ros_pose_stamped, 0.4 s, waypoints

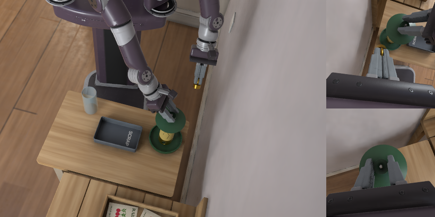R 459 266 215, 20 58 -79, 95 -32 0, 31. L 352 347 302, 52 -5 -85, -10 -100 -1, 5. Base. Camera 1085 134 1338, -50 7 -86, -4 99 11
right_pose: {position: {x: 0.4593, y: 0.2659, z: 0.2154}, orientation: {x: -0.769, y: -0.549, z: -0.267, w: 0.189}}
right_gripper: {position: 0.0310}
left_pose: {position: {x: 0.3522, y: 0.3474, z: 0.3024}, orientation: {x: 0.962, y: -0.048, z: 0.270, w: 0.010}}
left_gripper: {position: 0.0051}
base: {forward: 0.0000, left: 0.0000, turn_left: 0.000}

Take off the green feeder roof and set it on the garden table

right_pose: {position: {x: 0.4696, y: 0.2563, z: 0.2754}, orientation: {x: -0.769, y: -0.547, z: -0.272, w: 0.189}}
right_gripper: {position: 0.0189}
left_pose: {position: {x: 0.3523, y: 0.3474, z: 0.3029}, orientation: {x: 0.961, y: -0.048, z: 0.271, w: 0.010}}
left_gripper: {position: 0.0000}
base: {forward: 0.0000, left: 0.0001, turn_left: 0.000}
